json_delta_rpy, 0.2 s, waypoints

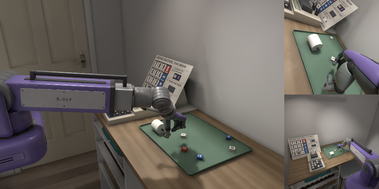R 630 -104 62, 0 -4 -100, 86 50 -2, 15, tips 17 24 104, 17 72 106, 6 36 87, -8 31 78, -18 32 70. Base. Camera 163 -818 558, 40 85 -34, 90 -44 -4

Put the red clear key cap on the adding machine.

{"arm": {"position": {"x": 19.6, "y": -46.1, "z": -27.7}, "rotation": {"roll": -1.4, "pitch": -2.0, "yaw": -7.4}, "thumb": {"thumb_x": 0.0, "thumb_y": 0.1, "thumb_z": 0.0}, "index": {"index_x": -0.4, "index_y": 0.5, "index_z": 0.4}, "middle": {"middle_x": -0.1, "middle_y": 0.1, "middle_z": 0.2}, "ring": {"ring_x": 0.0, "ring_y": -0.1, "ring_z": -0.4}, "little": {"little_x": 0.2, "little_y": 0.2, "little_z": 0.5}}}
